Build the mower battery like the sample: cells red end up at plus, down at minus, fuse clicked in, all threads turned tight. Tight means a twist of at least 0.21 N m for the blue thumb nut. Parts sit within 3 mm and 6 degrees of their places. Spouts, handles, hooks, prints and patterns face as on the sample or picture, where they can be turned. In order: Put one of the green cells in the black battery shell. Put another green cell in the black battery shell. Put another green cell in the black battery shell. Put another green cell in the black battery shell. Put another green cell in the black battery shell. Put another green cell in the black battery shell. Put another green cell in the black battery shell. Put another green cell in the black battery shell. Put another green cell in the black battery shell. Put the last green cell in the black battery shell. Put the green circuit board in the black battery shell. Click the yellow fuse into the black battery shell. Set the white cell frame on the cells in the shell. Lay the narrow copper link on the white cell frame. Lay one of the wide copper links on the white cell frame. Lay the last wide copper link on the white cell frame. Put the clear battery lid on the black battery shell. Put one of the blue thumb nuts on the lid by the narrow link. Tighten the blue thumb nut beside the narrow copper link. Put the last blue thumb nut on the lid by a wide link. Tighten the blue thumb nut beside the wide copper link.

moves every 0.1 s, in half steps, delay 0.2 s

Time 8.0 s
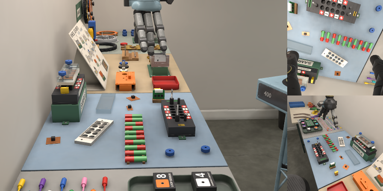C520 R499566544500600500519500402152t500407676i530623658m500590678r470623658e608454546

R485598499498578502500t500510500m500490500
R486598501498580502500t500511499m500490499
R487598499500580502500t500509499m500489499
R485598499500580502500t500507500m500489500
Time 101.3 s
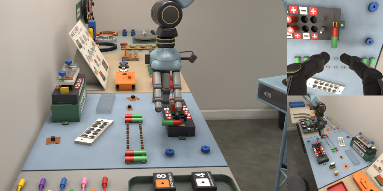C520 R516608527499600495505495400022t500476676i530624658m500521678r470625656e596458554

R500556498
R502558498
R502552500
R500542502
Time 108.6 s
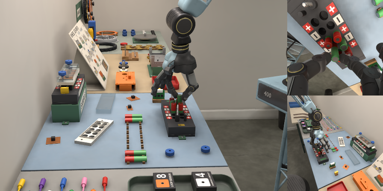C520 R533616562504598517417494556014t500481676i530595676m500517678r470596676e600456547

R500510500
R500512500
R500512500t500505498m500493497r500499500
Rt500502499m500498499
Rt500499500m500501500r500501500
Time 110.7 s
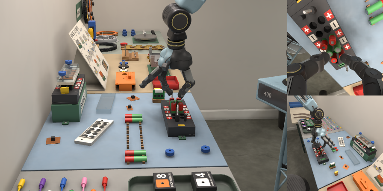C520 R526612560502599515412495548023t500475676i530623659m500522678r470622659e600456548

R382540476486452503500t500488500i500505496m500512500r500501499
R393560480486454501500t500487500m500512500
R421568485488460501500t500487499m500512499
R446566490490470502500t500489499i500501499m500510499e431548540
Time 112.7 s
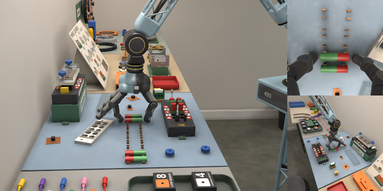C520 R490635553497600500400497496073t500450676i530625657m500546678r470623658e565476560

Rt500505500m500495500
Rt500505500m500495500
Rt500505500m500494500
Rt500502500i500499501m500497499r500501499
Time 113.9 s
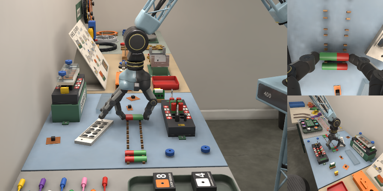C520 R490630553497600500400497496061t500455676i530614666m500539678r470614666e568474560

R545388463m500493499r500499500
R561404451
R574436440i500497501r500498502
R583468432r500494504
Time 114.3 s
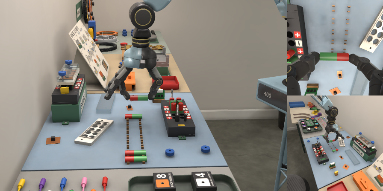C520 R496609548496600500400496496061t500455676i530608670m500539678r470614666e585463556

R583516432
R576554437500498498500r500497501
R561586451r500498501
R543598465r500498501e446518498
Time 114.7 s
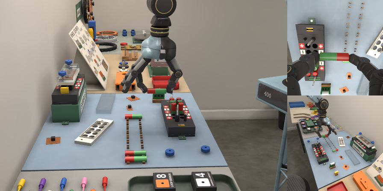C520 R512601535496600500400496496061t500455676i530605671m500539678r470609669e601456549

R526590480
R514572489
R507544494
R503522497t500503500m500495499
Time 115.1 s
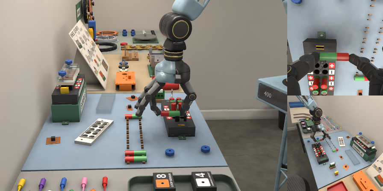C520 R521619528497600500400497495061t500455676i530605671m500539678r470606670e592459548

Rt500501500m500498500
R500502502t500499500m500501500
hold
Rt500499500m500501500
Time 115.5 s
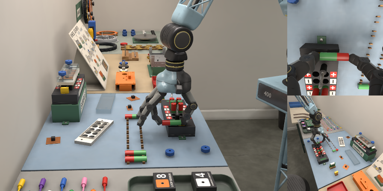C520 R522625527497600500400497495062t500455676i530605671m500540678r470606671e588461547

Rt500498500
Rt500496500m500503500
Rt500494500m500503500
hold
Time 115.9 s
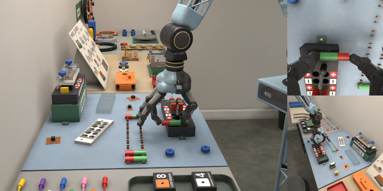C520 R522625527497600500400497495064t500454676i530605671m500541679r470606671e587461547

Rt500495500
R500498500t500496501
R500488500
R500472500t500499501i500504498m500501500r500504498
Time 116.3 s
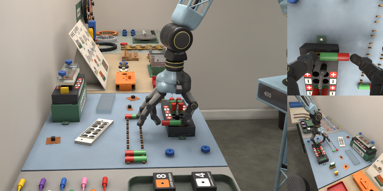C520 R522625527497600500400497495071t500450675i530605671m500544678r470606671e587461547

R500452500t500503500i500511493m500502500r500511493
R500440500500498500500t500504500i500515490r500514490
R500438500500492500500i500513491r500512491
R498446500500482500500t500501500i500511492m500498500r500510492
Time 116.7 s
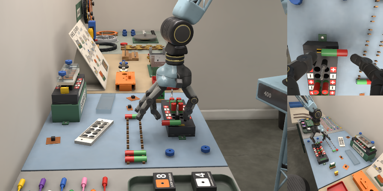C520 R522619527496600500400496495073t500449676i530611667m500545678r470613667e592459547

R494464501500460500500t500503500m500494500
R491482498500438498500t500507500m500491500
R488494501500426498500t500510500m500489500
R488496501500422500500t500512500m500488500
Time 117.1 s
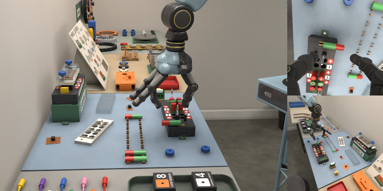C520 R522609527496600499403496476068t500452676i530624658m500542678r470624658e601456548

R490498500500422500500t500512500m500488500
R489498498500420500500t500513500m500488500
R488498501500420500500t500513499m500494499
R488496501500420500500t500506499m500494499e488508529
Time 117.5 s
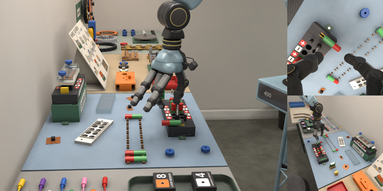C520 R519608527497600498429497429042t500464676i530623659m500529679r470624658e599456551

R490496500500422500500t500506500e487508532
R488498501498426500500t500502499i500501499m500497499
R490498500496438501500t500504499i500498502m500495499r500497502
R494498499496456501500t500502500i500502498m500500501r500501499
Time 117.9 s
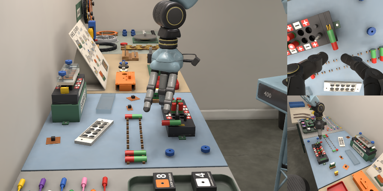C520 R517608527499600497477497403026t500473676i530623659m500522678r470624658e597458557

R498498500496476501500i500502498m500499500r500501499
Rt500503500i500499501m500496499r500501499
Rt500499500i500503497m500501500r500504496
Rt500501500r500505496
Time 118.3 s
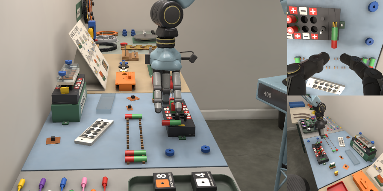C520 R516607527499600494505494400022t500475676i530622660m500520678r470621660e595459561

Rr500505496
R500506500i500504496r500505496
R500516500r500501499
R500532498
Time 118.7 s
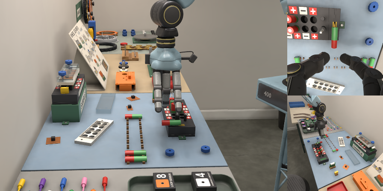C520 R516607527499600494505494400021t500476676i530622660m500521678r470624658e595459561

R500548498i500505496
R500556498
R500558500i500503497
R502550500500498500500
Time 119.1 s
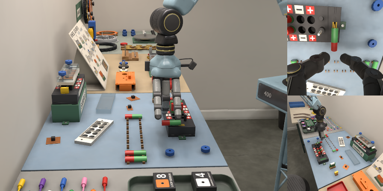C520 R516615527499600494504494400021t500477676i530623658m500521678r470624657e591461562

R502540500
R500530500
R500520500
R500512500
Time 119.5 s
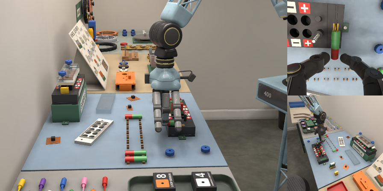C520 R516624527500600494505494400021t500477676i530625656m500521678r470624657e582465563

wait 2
Rt500501500m500499500
Rt500504500m500496500
hold
Rt500504500m500496500
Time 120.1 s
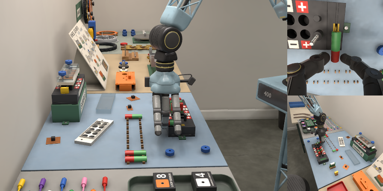C520 R516627527499600494505494400021t500477676i530625656m500521678r470624657e580467563

Rt500499500m500501500
Rt500501500i500497503m500498499r500498502
Ri500495505r500497503
R500496500i500494505m500497499r500496503
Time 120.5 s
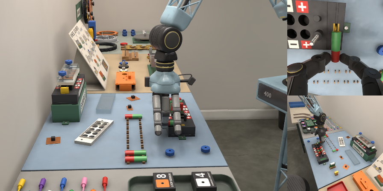C520 R516626527499600494505494400016t500479676i530625656m500519678r470624657e580466563

R502490500i500497503
R502480502t500502499r500498501
R504474501r500496503
R502466500501500496500i500502498
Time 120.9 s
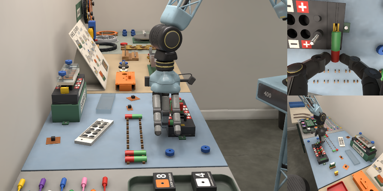C520 R516626527499600494505494400016t500479676i530618663m500518678r470620661e581466563

R504462499500500492500
R504458501501500485500
R507458503501502479500
R504458499500500475500
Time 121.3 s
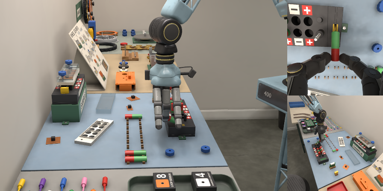C520 R516619526502600495505495400015t500480676i530617664m500518678r470617663e585464563

R506462499500500475500
R504472501501500479500
R502482502502500483500
R500492500
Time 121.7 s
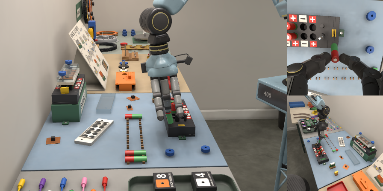C520 R518611527516599495504494400015t500480676i530615665m500518678r470616664e585464564

R500496500
hold
hold
hold
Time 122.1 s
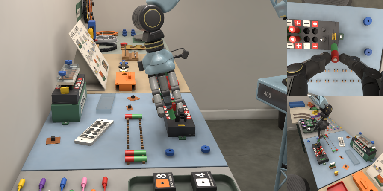C520 R519609527523597496504495400015t500480676i530615665m500518678r470616664e582465565

R497498507499510504500t500504499i500503497m500493498r500498502
R497498515500522508500t500505498i500499500m500491497r500492505
R498496529501538514500i500497502
R503496538504552519500t500505498i500497502r500492505
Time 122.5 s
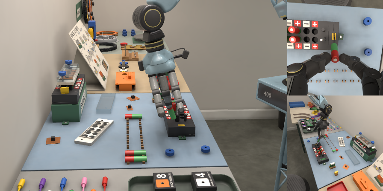C520 R518609527523597495502495400015t500480676i530615665m500518678r470616664e583465565

R510498545507564523500i500499501r500492505
R521500546510568526500r500492505
R530504540512568524500i500501499r500492505
R536506533514564524500r500493504
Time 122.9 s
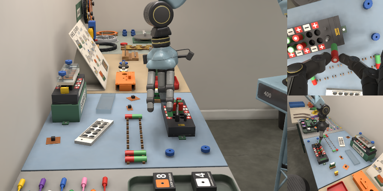C520 R519608534509599492469495405014t500480675i530607671m500517677r470607670e593460562

R536514523515556519500
R532518513514548515500
R522518505510532508500
R513516501505518505500
